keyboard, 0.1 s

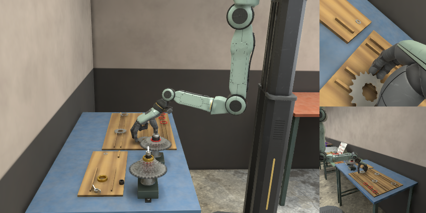R -60 643 1481, 0 100 -2, -99 -1 -13, 78, tips 19 7 149, 31 103 150, 9 104 150, -13 49 72. Base. Camera 678, 1 30 95, 100 -2 0

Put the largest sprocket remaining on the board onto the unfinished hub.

> r2 x15
